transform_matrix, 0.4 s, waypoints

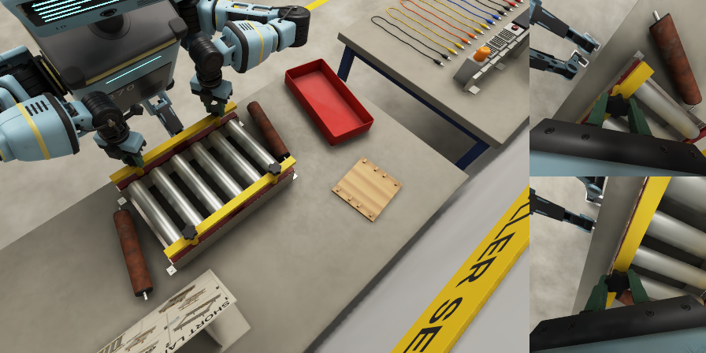R 336 -146 947, 0 0 -100, 82 57 0, 33. L 334 143 948, 0 1 -100, 88 47 0, 33. Base. Camera 922 -191 1716, -35 34 -87, 65 76 3
right matrix: -0.567 0.824 0.002 0.336 0.824 0.567 0.000 -0.146 -0.002 0.002 -1.000 0.947; gripper: 0.033
left matrix: -0.467 0.884 0.001 0.334 0.884 0.467 0.005 0.143 0.004 0.003 -1.000 0.948; gripper: 0.033
base: 0.000 0.000 0.000

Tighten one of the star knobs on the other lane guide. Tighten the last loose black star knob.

right matrix: -0.574 0.819 0.002 0.336 0.819 0.574 0.000 -0.147 -0.002 0.002 -1.000 0.947; gripper: 0.052
left matrix: -0.466 0.885 0.001 0.335 0.885 0.466 0.005 0.143 0.004 0.003 -1.000 0.948; gripper: 0.052
